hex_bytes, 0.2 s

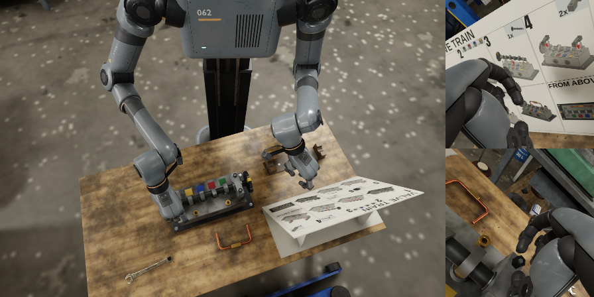R -156 888 191, 0 100 -1, 43 -1 -90, 12, tips 17 26 108, 26 66 109, 6 43 75, -13 40 66. L 243 825 283, 1 100 -3, -76 2 65, 11, tips 17 -27 108, 26 -65 109, 6 -44 75, -13 -40 67. Base. Camera 1819, 0 90 43, 100 0 0

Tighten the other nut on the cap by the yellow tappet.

7FB7F07BC800800800DDD800800800800800800800800800800800800800800800800800800E1B800800800800800800800800800800800800800800800
